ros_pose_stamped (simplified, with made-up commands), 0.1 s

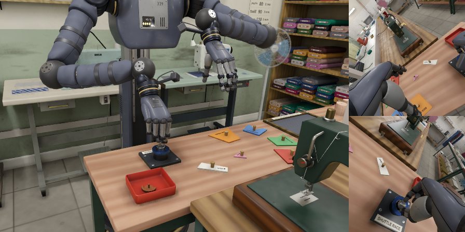R 521 -137 66, 0 0 -100, 100 2 0, 4, tips 15 32 124, 16 59 125, 6 43 74, -10 40 66, -21 39 60. L 465 76 213, 0 0 -100, -100 0 0, 96, tips 15 12 123, 21 -106 124, 4 -106 125, -13 -107 122, -28 -104 102. Camera 1187 -439 434, -83 43 -36, 44 90 4
right_pose: {position: {x: 0.5213, y: -0.1368, z: 0.0664}, orientation: {x: -0.699, y: -0.715, z: 0.001, w: 0.001}}
right_gripper: {position: 0.0040}
right_thumb: {thumb_x: 0.0149, thumb_y: 0.0321, thumb_z: 0.1242}
right_index: {index_x: 0.0157, index_y: 0.0587, index_z: 0.1251}
right_middle: {middle_x: 0.0063, middle_y: 0.0434, middle_z: 0.0740}
right_ring: {ring_x: -0.0096, ring_y: 0.0403, ring_z: 0.0660}
right_little: {little_x: -0.0214, little_y: 0.0387, little_z: 0.0598}
left_pose: {position: {x: 0.4655, y: 0.0763, z: 0.2125}, orientation: {x: 0.707, y: -0.707, z: 0.000, w: 0.000}}
left_gripper: {position: 0.0960}
left_thumb: {thumb_x: 0.0151, thumb_y: 0.0120, thumb_z: 0.1231}
left_index: {index_x: 0.0211, index_y: -0.1057, index_z: 0.1242}
left_middle: {middle_x: 0.0040, middle_y: -0.1062, middle_z: 0.1253}
left_ring: {ring_x: -0.0125, ring_y: -0.1069, ring_z: 0.1216}
left_little: {little_x: -0.0281, little_y: -0.1044, little_z: 0.1022}

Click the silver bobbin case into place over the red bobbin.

right_pose: {position: {x: 0.5213, y: -0.1367, z: 0.0658}, orientation: {x: -0.699, y: -0.715, z: 0.001, w: 0.001}}
right_gripper: {position: 0.0000}
right_thumb: {thumb_x: 0.0148, thumb_y: 0.0361, thumb_z: 0.1243}
right_index: {index_x: 0.0158, index_y: 0.0552, index_z: 0.1251}
right_middle: {middle_x: 0.0063, middle_y: 0.0439, middle_z: 0.0737}
right_ring: {ring_x: -0.0097, ring_y: 0.0403, ring_z: 0.0662}
right_little: {little_x: -0.0211, little_y: 0.0387, little_z: 0.0593}
left_pose: {position: {x: 0.4657, y: 0.0765, z: 0.2125}, orientation: {x: 0.707, y: -0.707, z: 0.000, w: 0.000}}
